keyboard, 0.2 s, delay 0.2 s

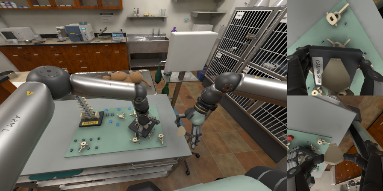R 207 485 252, -36 90 -24, 47 -4 -88, 40, tips 0 -33 130, 23 78 145, 0 25 131, -23 83 143. L 21 579 326, 15 99 -3, -58 6 -81, 114, tips 0 67 146, 23 -65 147, 0 -65 147, -23 -65 147. Base. Camera 635, 0 67 74, 100 0 0

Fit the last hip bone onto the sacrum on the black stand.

R> x15 L> a5 s5 k1 e1 x15
